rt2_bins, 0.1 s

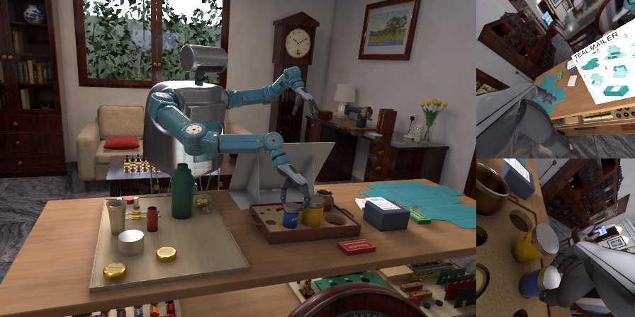R 707 -256 933, 3 -25 -97, 100 -1 3, 46, tips 16 15 124, 24 76 125, 6 77 125. L 468 360 1151, 0 0 -100, -99 17 0, 96, tips 15 12 123, 23 -106 124, 6 -106 125. Base. Camera 1103 -1250 1391, -51 81 -28, 84 55 6

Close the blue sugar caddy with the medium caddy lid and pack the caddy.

0 128 128 125 128 128 128 172 128 128 128 128 128 128 128 128 128 128 128 128 128 128 128 0 128 128 128 128 128 128 128 128 128 128 128 128
